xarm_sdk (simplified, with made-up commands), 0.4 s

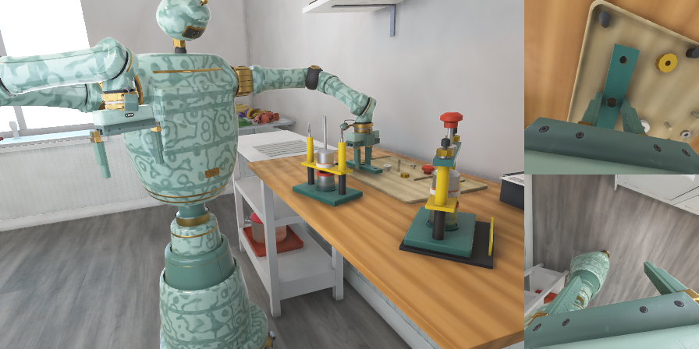R 327 -334 1080, 1 0 -100, 0 -100 0, 110. L 457 444 910, 1 0 -100, 41 91 1, 33. Base. Camera 1011 -642 1241, -67 68 -28, 73 68 -7
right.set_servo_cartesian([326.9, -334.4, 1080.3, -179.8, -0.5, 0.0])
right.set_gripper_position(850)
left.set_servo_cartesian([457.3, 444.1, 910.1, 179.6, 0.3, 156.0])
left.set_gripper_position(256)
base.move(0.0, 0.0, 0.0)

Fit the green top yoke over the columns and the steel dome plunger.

right.set_servo_cartesian([326.5, -334.7, 1080.4, -179.8, -0.5, 0.0])
left.set_servo_cartesian([461.7, 390.9, 975.4, 179.8, 0.2, 158.1])
left.set_gripper_position(178)
base.move(0.1, -0.1, 0.0)
